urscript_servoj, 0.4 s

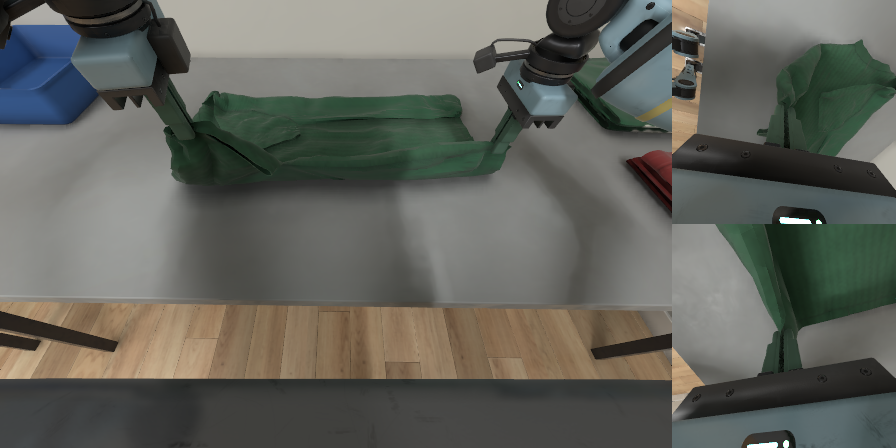R joints 118 43 -71 84 84 -104 -50, 594 -289 86, 0 0 -100, 100 0 0, 3. L joints 137 42 -80 107 -83 103 -15, 509 198 183, 14 2 -99, 98 17 14, 3. Torso joints 302. Base. Head 0 56. Camera 217 1 390, 56 0 -83, 0 -100 0
servoj([2.0619, 0.7468, -1.2411, 1.4649, 1.4651, -1.8196, -0.8747]) # right
rq_move(248) # right
servoj([2.3955, 0.7367, -1.4023, 1.8592, -1.4414, 1.7945, -0.2603]) # left
rq_move(247) # left
set_torso([0.302])
set_base([0.000, 0.000, 0.0000])
set_head([0.0015, 0.9777])

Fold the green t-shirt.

servoj([2.0684, 0.7283, -1.2441, 1.4255, 1.4566, -1.8180, -0.8967]) # right
rq_move(255) # right
servoj([2.4299, 0.7160, -1.4404, 1.7906, -1.4396, 1.7729, -0.3349]) # left
rq_move(241) # left
set_torso([0.303])
set_head([0.0014, 0.9764])
